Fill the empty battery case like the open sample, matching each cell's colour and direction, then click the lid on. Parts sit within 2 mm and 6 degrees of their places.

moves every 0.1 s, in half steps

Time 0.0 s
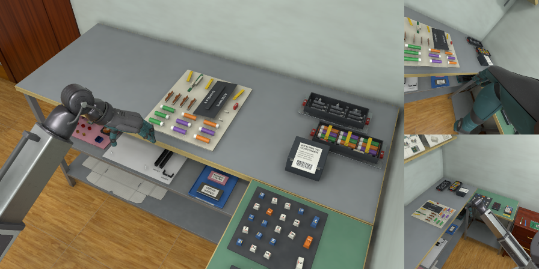C547 R443701435501600500596499528093t515490622i521603619m504605623r487605619l472601598e404665408

R502500499
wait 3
Re502498499
hold
hold
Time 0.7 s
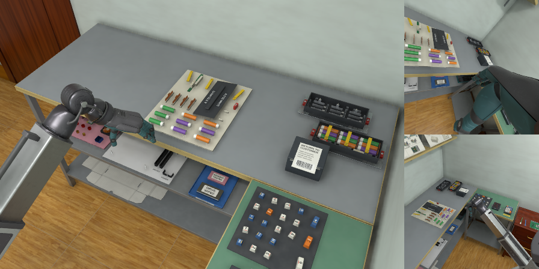C547 R443701435501600500596499528093t515490622i521603619m504605623r487605619l472601598e404665408

Re498500501
R502500499e499496498
Re499498498
Re500500500
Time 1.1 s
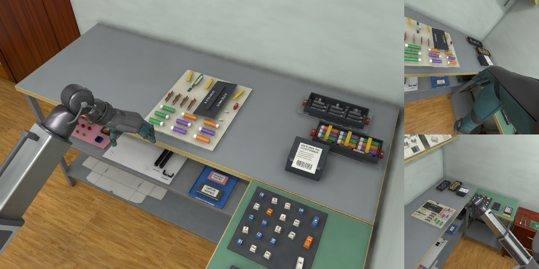C547 R443701435501600500596499528093t515490622i521603619m504605623r487605619l472601598e404664407

Re500500500
Re500496500
Re499496498
Re499494498
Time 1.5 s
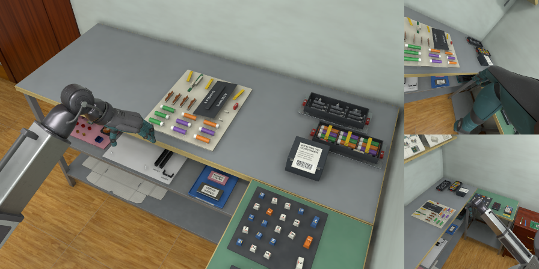C547 R443701436501600500596499528093t515490622i521603619m504605623r487605619l472601598e403664407

R503502497e499498498
Re499496498
Re499496498
R502500499e499496498
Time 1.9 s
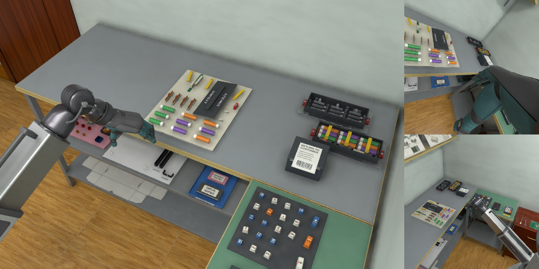C547 R443702435501600500596499528093t515490622i521603619m504605623r487605619l472601598e403663407

Re497496500
Re499494498
Re497494500
Re497494500
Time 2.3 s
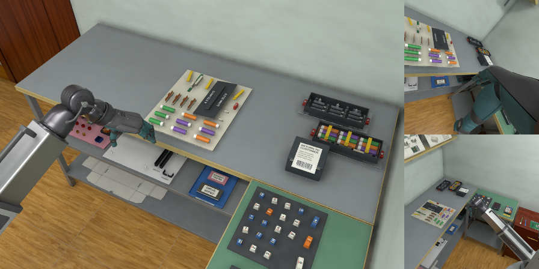C547 R443701435501600500596499528093t515490622i521603619m504605623r487605619l472601598e403662406

Re499494498
Re499494498
Re499494498
Re499494498
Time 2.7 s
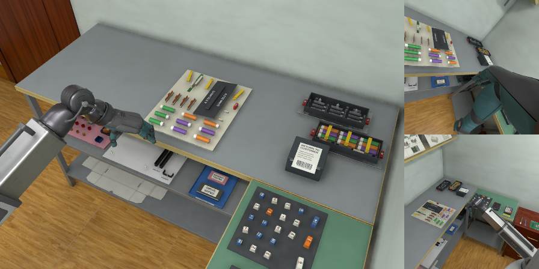C547 R443702435501600500596499528093t515490622i521603619m504605623r487605619l472601598e403661406

Re499494498
Re499494498
Re499494498
Re497492500
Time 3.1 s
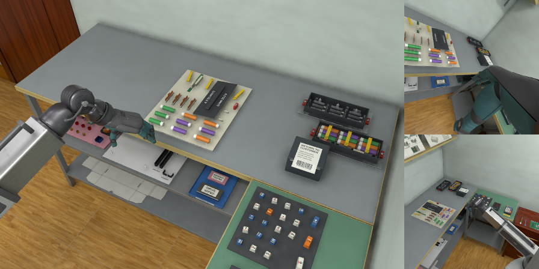C547 R443701435501600500596499528093t515490622i521603619m504605623r487605619l472601598e402660406

Re499494498
Re497492500
Re499494498
Re497492500
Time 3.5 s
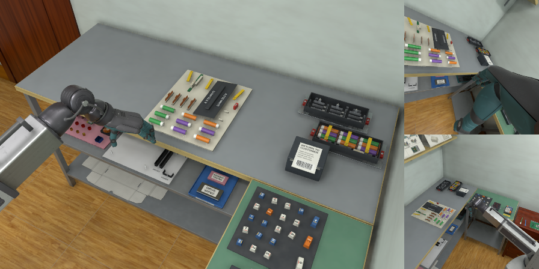C547 R443702436501600500596499528093t515490622i521603619m504605623r487605619l472601598e402658405

Re497492500
Re499492498
Re499492498
Re499492498
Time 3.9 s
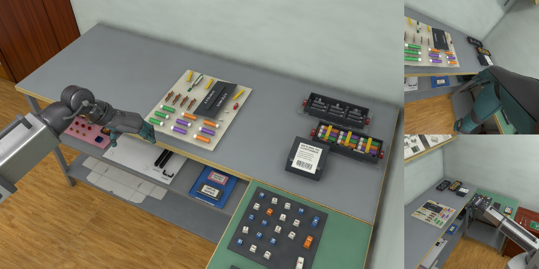C547 R443702436501600500596499528093t515490622i521603619m504605623r487605619l472601598e402657405

R502498496e499492498
Re499492498
Re500494500
Re501496502
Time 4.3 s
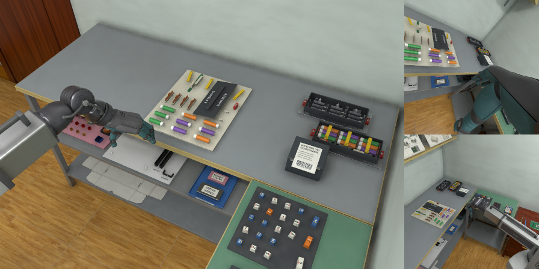C547 R443701435501600500596499528093t515490622i521603619m504605623r487605619l472601598e402655405

Re498494501
Re501496502
Re501496502
R502498499e498496501
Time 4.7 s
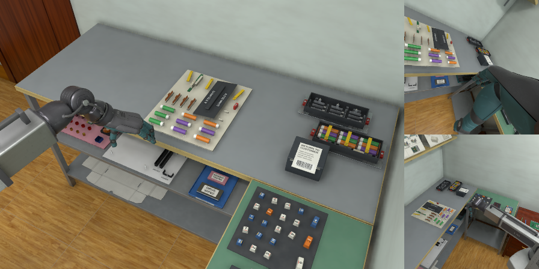C547 R443701435501600500596499529093t515490622i521603619m504605623r487605619l472601598e401654405

Re498494501
hold
Re500496500
Re500498500
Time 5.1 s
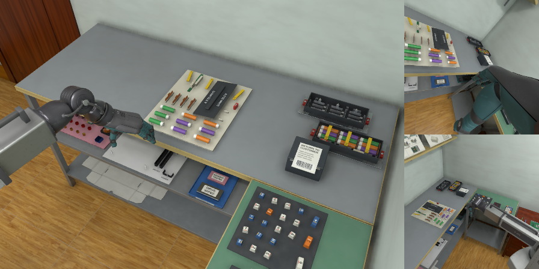C547 R443701435501600500596499529093t515490622i521603619m504605623r487605619l472601598e401654405

hold
Re500498500
hold
hold
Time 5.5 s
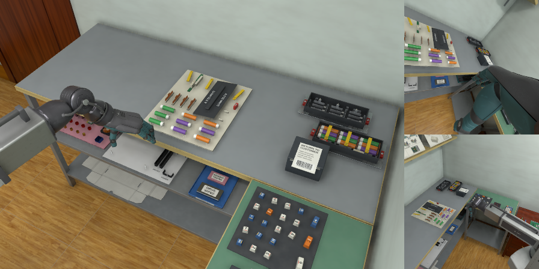C547 R443701435501600500596499529093t515490622i521603619m504605623r487605619l472601598e401653405

hold
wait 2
B501500500
B505501502
B512503504
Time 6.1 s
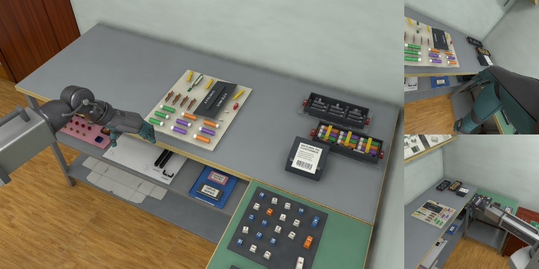C547 R443701435501600500596499529093t515490622i521603619m504605623r487605619l472601598e402653405

B519504506
B525505508
B531507511
B537508513
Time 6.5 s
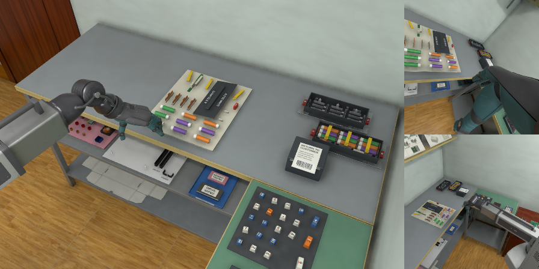C547 R450701444501600501595499531093t515490622i521603619m504605623r487605619l472601598e409653412

B542509515
B548511516
B552512518
B557513520
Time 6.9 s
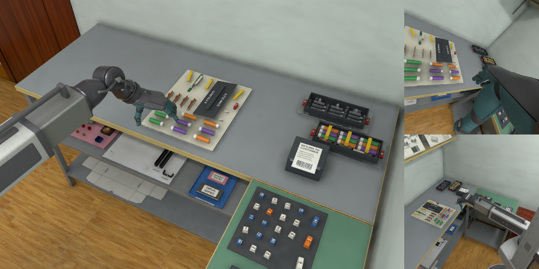C547 R461701460501600501594499535093t515490622i521603619m504605623r487605619l472601598e421653427

B561514521
B564515522
B566515522
B567515523
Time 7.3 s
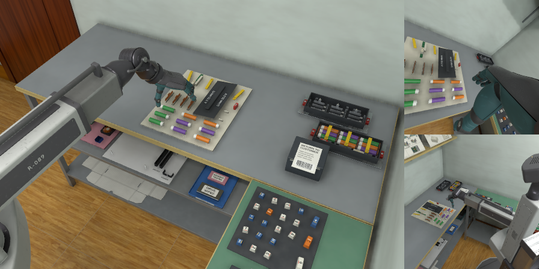C547 R474701484501600501591499541093t515490622i521603619m504605623r487605619l472601598e437653448

B569516524
B570516524
B571516524
B570516524
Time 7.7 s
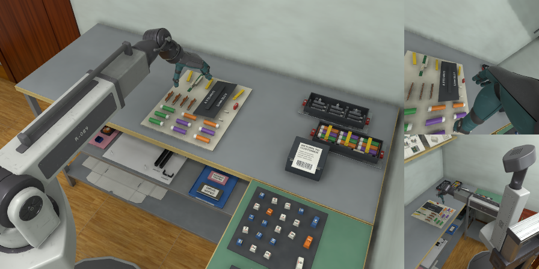C547 R487701510501600501588499548093t515490622i521603619m504605623r487605619l472601598e453653471

B567516523
B565515522
B563515522
B561514521
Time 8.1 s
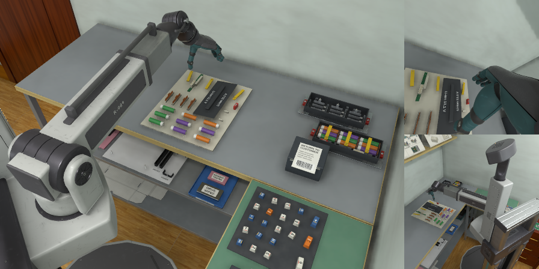C547 R498701536501600501585499553093t515490622i521603619m504605623r487605619l472601598e466653495

B557513519
B552512518
B547511516
B542509514
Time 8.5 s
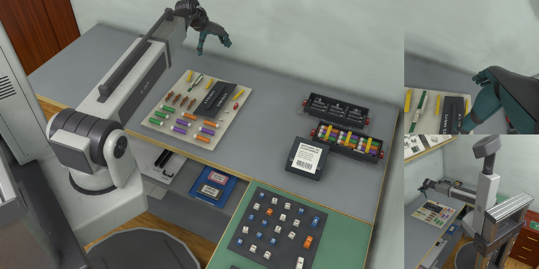C547 R506701557501600501582499558093t515490622i521603619m504605623r487605619l472601598e476653515

B536508513
B530506511
B524505508
B518504506
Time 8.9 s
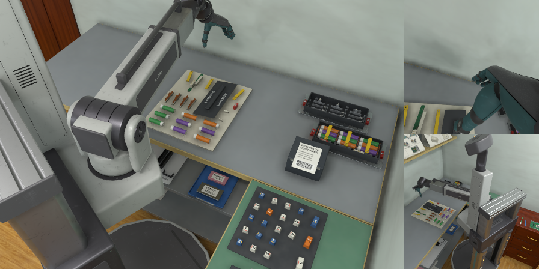C547 R510701570501600501580499560093t515490622i521603619m504605623r487605619l472601598e481653526

B511503504
hold
hold
hold
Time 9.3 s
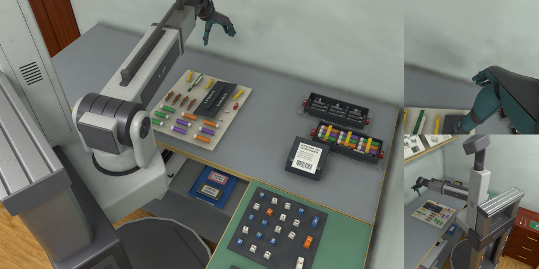C547 R510701573501600501579499561093t515490622i521603619m504605623r487605619l472601598e482653529

E491507
E468528
E436555
E410577
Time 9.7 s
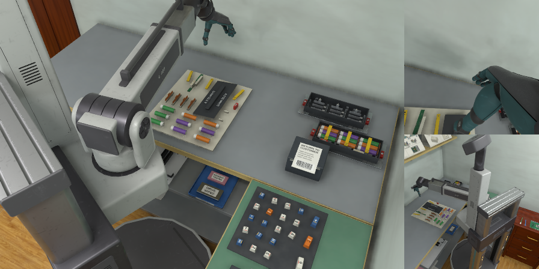C547 R510701573501600501579499561093t515490622i521603619m504605623r487605619l472601598e482653529

E403583
E418570
E449544
hold
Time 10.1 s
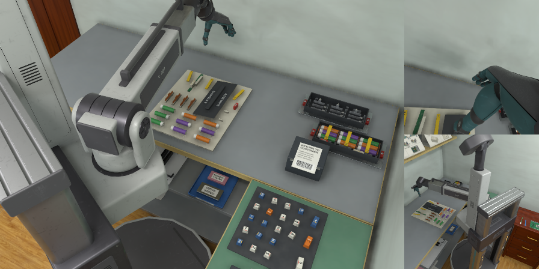C547 R510701573501600501579499561093t515490622i521603619m504605623r487605619l472601598e482653529

hold
hold
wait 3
Ri500501500
Rt500495499i500507497m500503498r500501500
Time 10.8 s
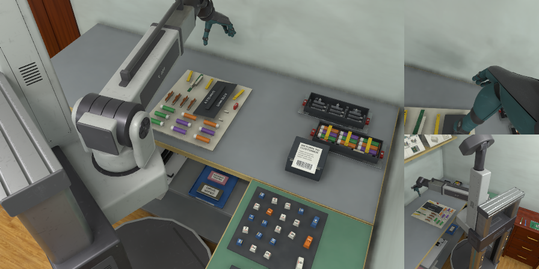C547 R510701573501600501579499561093t515490622i521604619m504605623r487606619l472601598e482653529

Rt500485496i500516491m500512494r500507496l500503498
Rt500478489i500522485m500516489r500514491l499509493
Rt500479485i500519483m500521484r500522484l498516486
Rt498486487m500513488r500519483l498516485
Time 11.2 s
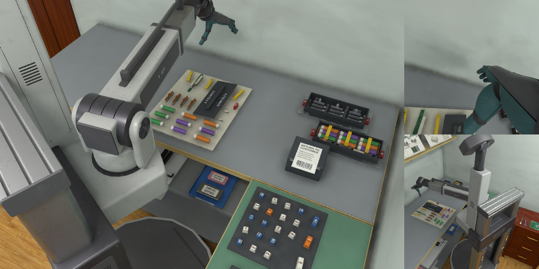C547 R510701573501600501579499561093t515469613i521626605m504622612r487620611l471611592e482653529

Rt499494492m500510491r500511489l497513485
Rt500498497r500505495
hold
R506500500t501502501i500498502m500497503r500498502l502497504
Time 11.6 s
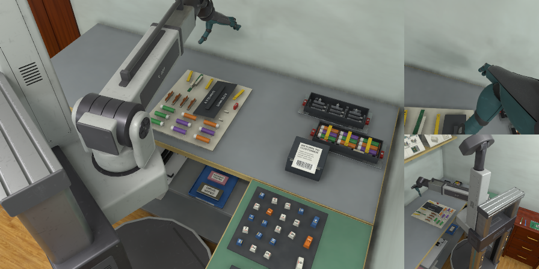C547 R510701573501600501579499561093t514463605i521630599m504632603r487632600l468624577e482653529

R518504501500498500500t501506503i500494505m500493506r500494506l503493509
R538508500500496500500t500509506i500491508m500490509r500491508l503491511
R562512500500494500500t500508508i500490509m500489509r500489509l502492509
R583514498500492500500t500508507i500491508m500495504r500494505l501496504
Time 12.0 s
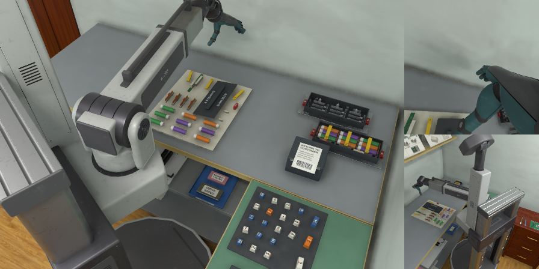C547 R519703573501600500577499564093t515472613i521620608m504620613r487621609l471614589e488654529

R603520494503490500500t500503503i500496503m500495503r500494504l500498502
R620524488503488500500t500504502i500497502m500497502l500499501
R627526480501486499500
R628524473501486499500t500503501i500501500m500501500
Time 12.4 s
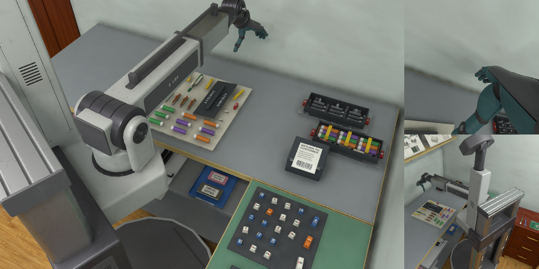C547 R544708570501600501571498571093t515478616i521616611m504617616r487617612l471612590e510658527

R626524466501488499500t500505502i500496502m500498501
R624524459501488499500t500500499i500499500m500500501
R623524452501488499500t500503501i500497502m500498501
R619524447501488499500t500498499i500501500m500501500
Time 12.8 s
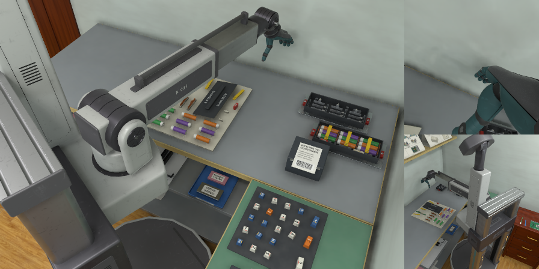C547 R567713563501600502565498576093t515480617i521614612m504616616r487617612l471612591e535663519

R616526441503488497500
R612528437501488499500
R607532430501488499500
R603536426501490499500
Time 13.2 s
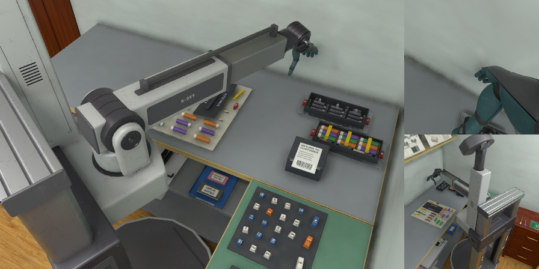C547 R593720548502600503557496582093t515478616i521615612m504617616r487617612l471612591e557669508

R597544421501490499500
R593548420501488499500
R586550418501490499500
R579548420500490500500
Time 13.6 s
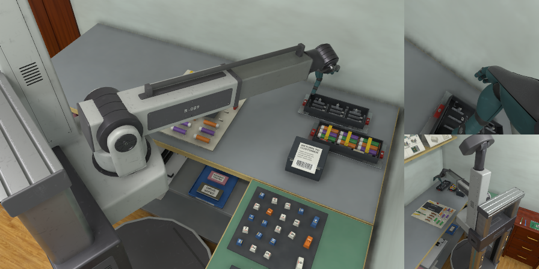C547 R610729533502600504551495586093t515478616i521615612m504617616r487617612l471612591e577678492

R566540428500492500500
R553534440501494499500
R536526455501496499500
R522514474
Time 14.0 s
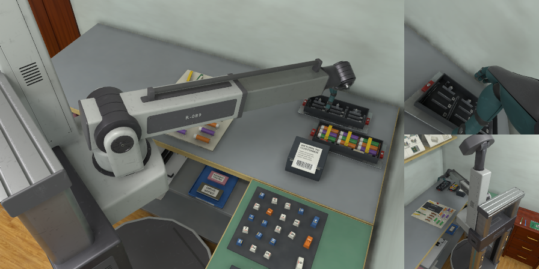C547 R622736520503600505546494588093t515478616i521615612m504617616r487617612l471612591e588684481

R509506487
hold
hold
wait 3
R501500501
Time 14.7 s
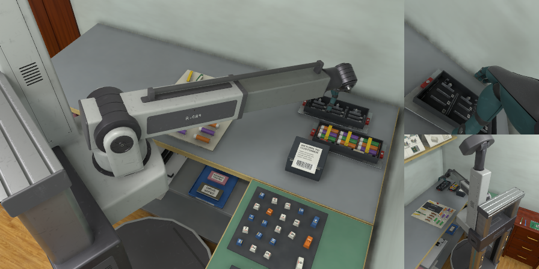C547 R623737518503600505546495588093t515478616i521615612m504617616r487617612l471612591e589685479

hold
R501500501
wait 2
R501510499499498501500
R503522497497498503500
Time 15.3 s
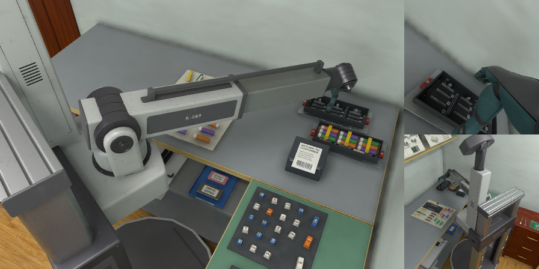C547 R623737518502600504546495589093t515478616i521615612m504617616r487617612l471612591e590686480

R503534494494500503500
R503542494494500503500
R503540494494500503500
R504536496
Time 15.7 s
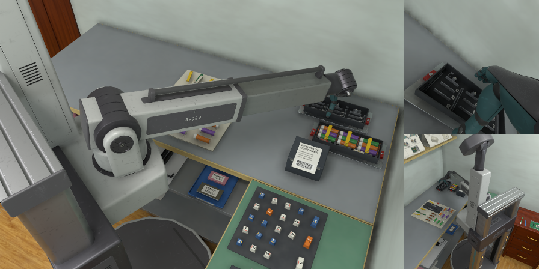C547 R623745517500600501546499589093t515478616i521615612m504617616r487617612l471612591e591692480

R501530499
R501522499
R500512500
hold
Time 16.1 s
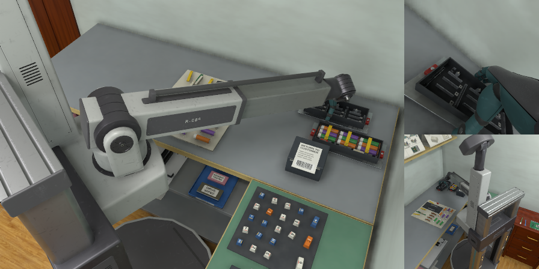C547 R623750517500600500546500589093t515478616i521615612m504617616r487617612l471612591e592696480

hold
hold
Rt500504502i500496503m500495503r500498502l500497503
Rt500507504i500492505m500492505r500494504l500494505
Rt500510505i500490506m500489506r500491506l500491507
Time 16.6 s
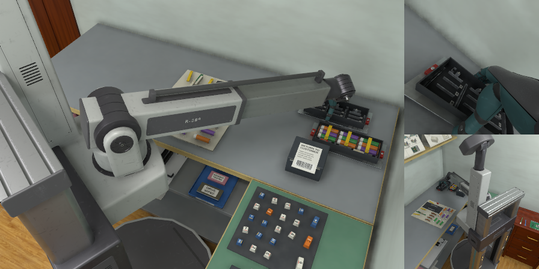C547 R623750517500600500546500589093t515483619i521609616m504611620r487613615l471608594e592696481

Rt500509504i500490505m500489504r500490505l500491506
Ri500499500m500494502r500491503l500493504
R500502497t500504501i500499500m500496501r500499500
Rt500504500m500499500r500502499l500499501
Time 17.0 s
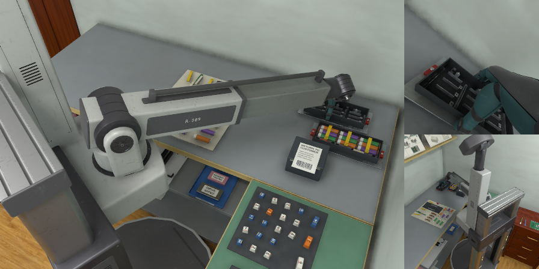C547 R623750517500600500546500589093t515491622i521609617m504604623r487607618l471599599e592696481

Rt500501500l500501500
Rt500501500m500499500r500502499
Rt500502500l501499501
Rt500511502i500493503m500495501
Rt501527501i500485504m500491501r500498501
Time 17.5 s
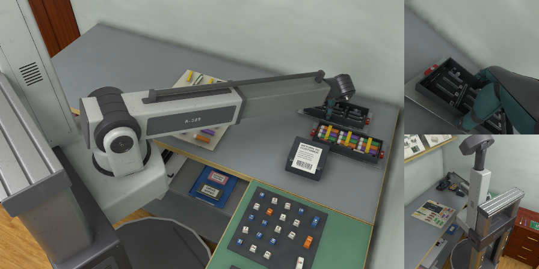C547 R623750517500600500546500589093t515496623i521609617m504605622r487610617l472599600e592696480

Rt502540497i499478505m500486501r500496501l500499501
Rt502538497
Rm500486502
Rr500501500
Rt502539497i500479505m500485502r500489503
Rt503547493i500475505m500482501r500499501
Rt503553490i500472505m500480501r500489503
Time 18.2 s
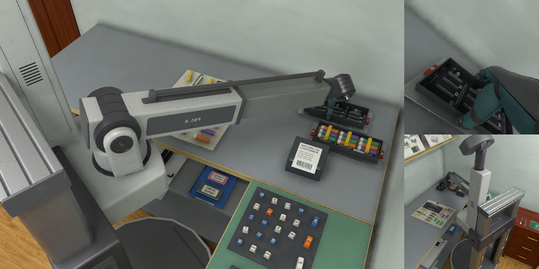C547 R623750517500600500546500589091t515498623i521606618m504603623r487606618l472598600e592695480

R493502502t503555489i499471505
R483504509
R468504517m501480501
R450504525t506556488
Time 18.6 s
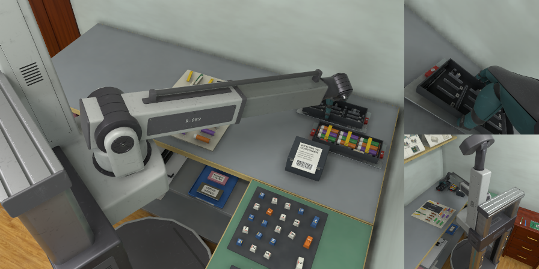C547 R621750518500600500546500589091t512498623i519605618m502603623r486605618l472598600e590695481

R439504531
R436504534t507556488i501472504m502482500r502489503
R438504535
R438504535
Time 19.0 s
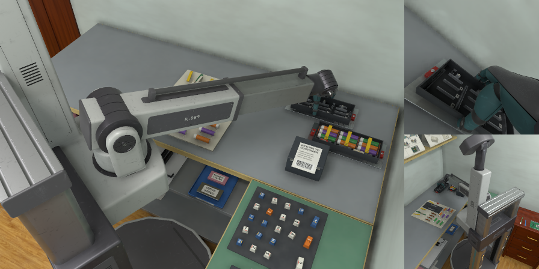C547 R609750524500600501547499588091t511496622i519603618m502601623r486603619l472598600e579695486

R439504534t507555491i501475504m502484501r502491502
R438502532t506551493i501478504m502486501r502493502
R438502532t506547495i502480504m502488501
R439502534t506545496i502481504r501494502
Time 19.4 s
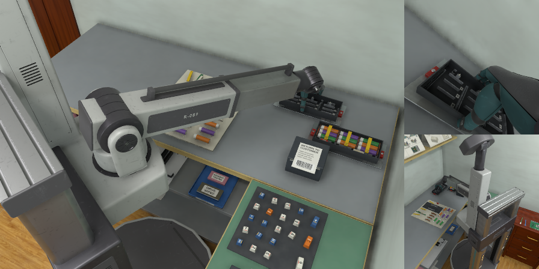C547 R598750530501600501547499588091t511496623i518603618m502602623r487604619l472598600e569695490

R438504535t506547495i502480504
R438504535t506550493i502478504m502486501
R438502535t508553491i502476504
R438504535t508554491m503485501
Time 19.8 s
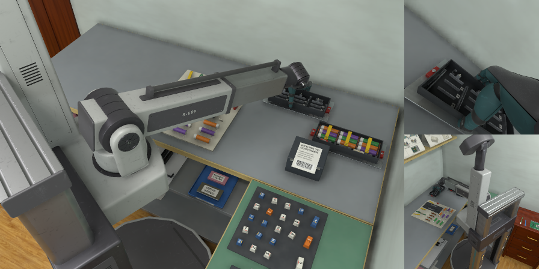C547 R587750536501600501547499588091t510497623i518604618m502602623r487604619l472598600e559695494

R445504531t508554491i502475504
R452504526t508555490m502484501r500492502
R467504518
R481504512
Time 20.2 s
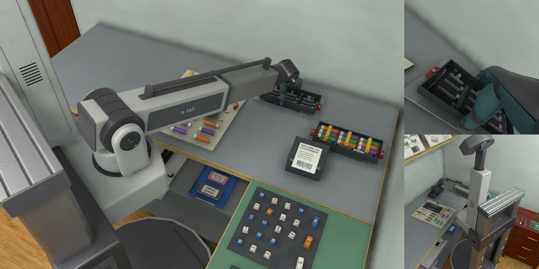C547 R580750539500600501547499588091t510497623i518604618m502602623r487604619l472598600e551695498

hold
hold
hold
R486504503
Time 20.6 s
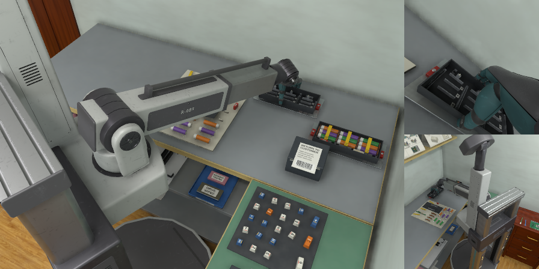C547 R580750540500600501546499589091t511497623i519604618m502602623r487604619l472598600e551695498

R475504501
R470504486
R470504467t508555489i502473504m502482501r499492502
R474502454
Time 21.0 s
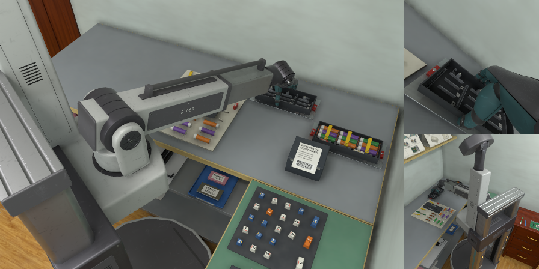C547 R575750536500600501546499589091t512499623i520606617m503604622r487606618l472598600e547694496

R477502449i501470505m502479501r499489503
R478502447
R476502446
R476502446
